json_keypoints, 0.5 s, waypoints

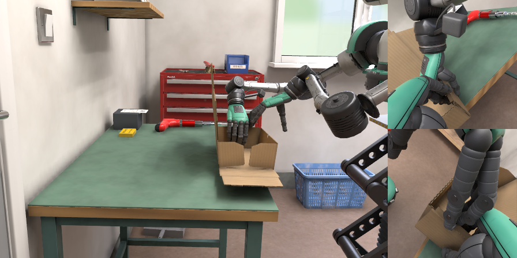R 518 -133 806, 1 -1 -100, -12 99 -1, 7, tips 17 37 123, 21 58 125, 4 58 124, -13 55 122, -28 57 110. L 422 -131 869, 9 -3 -100, -98 20 -9, 96, tips 15 13 123, 21 -104 125, 4 -110 124, -13 -106 121, -27 -101 104. Base. Camera 625 1189 1152, 5 -97 -22, -100 -5 2
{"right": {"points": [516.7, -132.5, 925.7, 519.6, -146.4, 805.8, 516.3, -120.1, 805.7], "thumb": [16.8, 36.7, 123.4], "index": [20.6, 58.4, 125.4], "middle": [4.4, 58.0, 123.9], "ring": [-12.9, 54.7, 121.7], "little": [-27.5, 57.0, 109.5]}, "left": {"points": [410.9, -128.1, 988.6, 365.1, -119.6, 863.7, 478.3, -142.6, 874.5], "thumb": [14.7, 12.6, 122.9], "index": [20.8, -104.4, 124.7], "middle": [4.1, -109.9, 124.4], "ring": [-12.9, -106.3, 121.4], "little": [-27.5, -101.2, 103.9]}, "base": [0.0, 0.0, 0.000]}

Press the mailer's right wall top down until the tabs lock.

{"right": {"points": [519.1, -132.2, 922.8, 521.0, -142.8, 802.9, 518.5, -123.0, 802.8], "thumb": [18.7, 44.7, 120.7], "index": [20.5, 56.6, 124.4], "middle": [4.0, 58.5, 123.7], "ring": [-12.0, 53.1, 120.8], "little": [-27.5, 56.0, 109.5]}, "left": {"points": [422.6, -123.0, 985.8, 369.5, -112.5, 865.5, 477.0, -133.5, 866.1], "thumb": [14.8, 12.6, 123.0], "index": [20.7, -105.9, 124.1], "middle": [1.8, -96.3, 128.4], "ring": [-12.9, -106.5, 121.4], "little": [-28.1, -104.2, 101.9]}, "base": [0.0, 0.1, 0.000]}
